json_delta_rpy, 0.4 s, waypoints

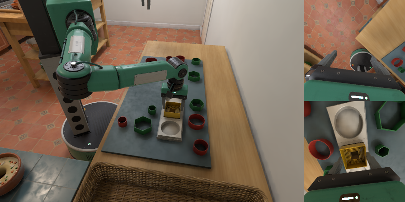R 372 -633 870, 0 -1 -100, -84 54 -1, 73. L 602 292 1080, 0 0 -100, 0 -100 0, 110. Base. Camera 42 -1161 1448, 29 69 -66, 92 -39 0

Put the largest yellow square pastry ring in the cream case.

{"right": {"position": {"x": 0.2, "y": 0.0, "z": -10.1}, "grip": 0.61}, "left": {"position": {"x": -0.2, "y": -0.1, "z": 0.1}, "rotation": {"roll": -0.1, "pitch": 0.0, "yaw": 0.0}}}
